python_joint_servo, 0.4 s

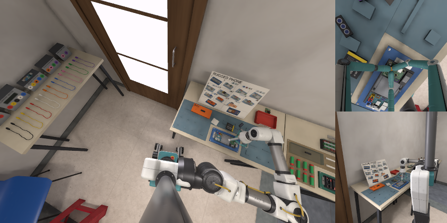R joints 111 109 -108 113 -96 89 20, 311 -514 1, -1 0 -100, -97 25 1, 5, tips 0 -8 167, 9 5 168, -8 5 168. Torso joints 275. Base. Camera 117 -2 950, 36 6 -93, 15 -99 -1
arm.servo_j([1.936, 1.897, -1.878, 1.981, -1.677, 1.561, 0.353])
arm.gripper.move(0.005)
arm.move_thumb(0.000, -0.008, 0.167)
arm.move_index(0.009, 0.005, 0.168)
arm.move_middle(-0.008, 0.005, 0.168)
torso.move(0.275)
base.move(0.000, 0.000, 0.000)

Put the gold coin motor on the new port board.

arm.servo_j([1.937, 1.898, -1.868, 1.982, -1.674, 1.572, 0.353])
arm.gripper.move(0.010)
arm.move_thumb(0.000, -0.010, 0.167)
arm.move_index(0.011, 0.006, 0.168)
arm.move_middle(-0.011, 0.006, 0.168)
